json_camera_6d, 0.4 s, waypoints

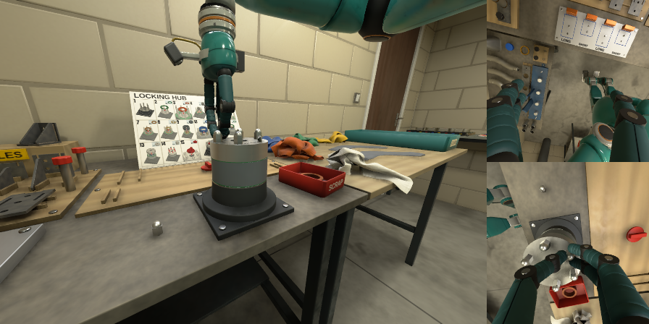R -42 -62 306, 0 97 26, -40 -24 89, 1, tips 0 -9 146, 12 8 147, -12 9 146. L -460 -193 -229, 0 96 26, 77 -17 62, 126, tips 0 75 145, 12 -74 147, -12 -74 147. Base. Head -40 15. Camera 1018, 0 -97 -26
{"right": {"position": [-0.042, -0.062, 0.306], "rotation": [-0.917, 0.107, -0.385, -0.400, -0.237, 0.885], "gripper": 0.001, "thumb": [0.000, -0.009, 0.146], "index": [0.012, 0.008, 0.147], "middle": [-0.012, 0.009, 0.146]}, "left": {"position": [-0.460, -0.193, -0.229], "rotation": [-0.643, -0.203, 0.739, 0.766, -0.166, 0.621], "gripper": 0.126, "thumb": [0.000, 0.075, 0.145], "index": [0.012, -0.074, 0.147], "middle": [-0.012, -0.074, 0.147]}, "base": [0.000, 0.000, 0.000], "head": [-0.698, 0.262]}

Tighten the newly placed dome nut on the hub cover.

{"right": {"position": [-0.045, -0.062, 0.306], "rotation": [-0.863, -0.133, 0.488, 0.506, -0.223, 0.833], "gripper": 0.000, "thumb": [0.000, 0.001, 0.141], "index": [0.012, 0.001, 0.144], "middle": [-0.012, 0.003, 0.144]}, "left": {"position": [-0.460, -0.193, -0.230], "rotation": [-0.643, -0.199, 0.740, 0.766, -0.167, 0.621], "gripper": 0.126, "thumb": [0.000, 0.075, 0.145], "index": [0.012, -0.074, 0.147], "middle": [-0.012, -0.074, 0.147]}, "base": [0.000, 0.000, 0.000], "head": [-0.697, 0.262]}
